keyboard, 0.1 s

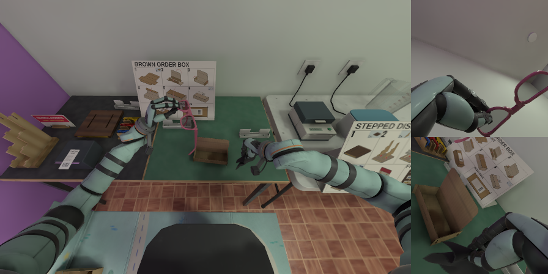R 153 490 272, -7 100 4, -33 -6 94, 0, tips 12 33 104, 19 42 105, 4 41 106. L -94 310 347, 95 -5 31, 8 99 -10, 0, tips 14 -34 104, 18 -44 106, 4 -45 105. Base. Head 0 45. Camera 1340, 0 81 59, 100 0 0

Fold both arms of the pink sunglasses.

R> d21 f7 w4 e2 l1 L> d10 f8 w3 e2
